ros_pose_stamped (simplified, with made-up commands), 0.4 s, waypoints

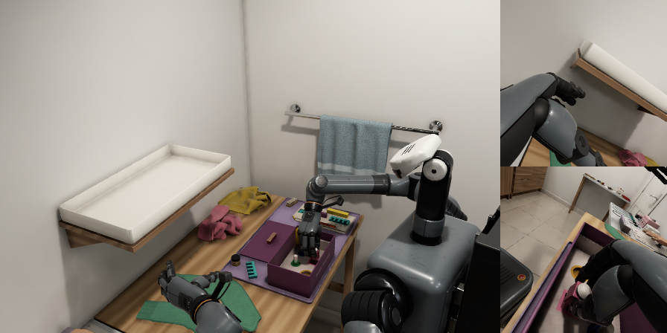R 459 -165 66, -20 10 -97, -19 97 14, 22, tips 16 26 123, 25 64 125, 6 65 124, -13 41 59. L 458 359 311, 57 -77 -28, -81 -57 -10, 96, tips 17 13 122, 29 -106 123, 6 -107 125, -18 -107 121. Base. Camera -204 837 974, 62 -65 -43, -74 -67 -4
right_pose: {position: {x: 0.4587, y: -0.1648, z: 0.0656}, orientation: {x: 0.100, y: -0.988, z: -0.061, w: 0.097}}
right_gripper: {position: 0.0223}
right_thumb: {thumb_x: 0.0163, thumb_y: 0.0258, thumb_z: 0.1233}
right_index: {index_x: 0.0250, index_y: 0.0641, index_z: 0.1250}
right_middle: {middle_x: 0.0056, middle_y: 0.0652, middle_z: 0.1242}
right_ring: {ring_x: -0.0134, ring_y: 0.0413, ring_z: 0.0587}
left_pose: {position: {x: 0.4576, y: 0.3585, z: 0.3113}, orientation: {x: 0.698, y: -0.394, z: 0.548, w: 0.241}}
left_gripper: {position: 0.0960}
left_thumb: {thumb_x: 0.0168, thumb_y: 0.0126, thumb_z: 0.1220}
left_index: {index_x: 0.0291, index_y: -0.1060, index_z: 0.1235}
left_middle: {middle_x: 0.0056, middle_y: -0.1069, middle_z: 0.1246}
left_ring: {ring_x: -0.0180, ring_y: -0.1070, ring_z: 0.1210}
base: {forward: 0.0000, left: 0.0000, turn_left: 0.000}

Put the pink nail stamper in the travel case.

right_pose: {position: {x: 0.4586, y: -0.1648, z: 0.0624}, orientation: {x: 0.105, y: -0.988, z: -0.060, w: 0.097}}
right_gripper: {position: 0.0075}
right_thumb: {thumb_x: 0.0173, thumb_y: 0.0330, thumb_z: 0.1219}
right_index: {index_x: 0.0251, index_y: 0.0595, index_z: 0.1239}
right_middle: {middle_x: 0.0056, middle_y: 0.0632, middle_z: 0.1234}
right_ring: {ring_x: -0.0133, ring_y: 0.0414, ring_z: 0.0587}
left_pose: {position: {x: 0.4573, y: 0.3586, z: 0.3113}, orientation: {x: 0.698, y: -0.394, z: 0.548, w: 0.241}}
base: {forward: 0.0001, left: 0.0000, turn_left: 0.000}
